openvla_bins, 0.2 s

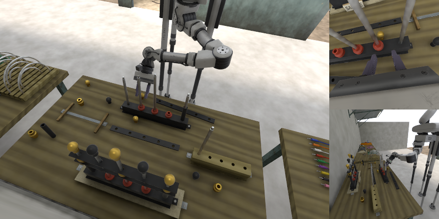R -126 -78 885, -22 97 11, -97 -23 11, 42. Base. Camera 1556, 5 -62 -78

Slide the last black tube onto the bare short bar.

123 127 127 128 127 126 97 128 128 128
